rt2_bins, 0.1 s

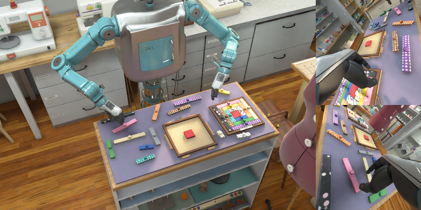R 389 -316 89, -1 1 -100, 70 71 0, 23, tips 15 21 125, 15 73 126, 6 44 74. L 405 233 94, -3 -3 -100, -72 70 0, 23, tips 15 -21 125, 15 -73 125, 6 -44 75. Base. Camera 1480 -440 1293, -67 21 -71, 34 94 -3

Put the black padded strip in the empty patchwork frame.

0 123 129 126 123 122 140 195 128 128 128 128 128 128 128 128 128 123 122 126 134 121 116 195 128 128 128 128 128 128 128 128 128 128 128 128
